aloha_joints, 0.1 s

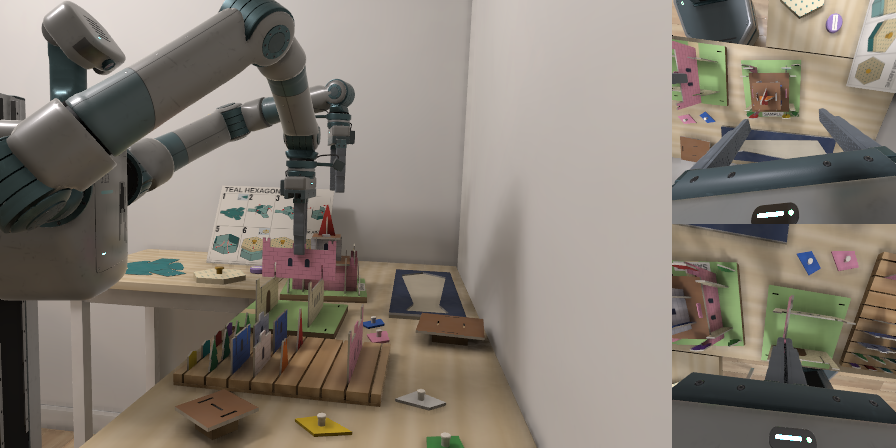R joints 132 -13 -121 90 -41 59 91, 485 173 154, 0 0 -100, -26 -97 0, 2. L joints 129 54 -113 85 111 -101 28, 599 443 288, 0 0 -100, 0 100 0, 128. Torso joints 590. Base. Camera 429 -990 340, 12 99 -11, 99 -11 3
[2.259, 0.946, -1.974, 1.483, 1.941, -1.769, 0.495, 1.00, 2.302, -0.226, -2.119, 1.572, -0.714, 1.025, 1.593, 0.02, 0.590, 0.000, 0.000, 0.000]

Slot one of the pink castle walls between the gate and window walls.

[2.259, 0.946, -1.974, 1.484, 1.941, -1.769, 0.495, 1.00, 2.295, -0.229, -2.126, 1.580, -0.721, 1.011, 1.599, 0.00, 0.590, 0.000, 0.000, 0.000]
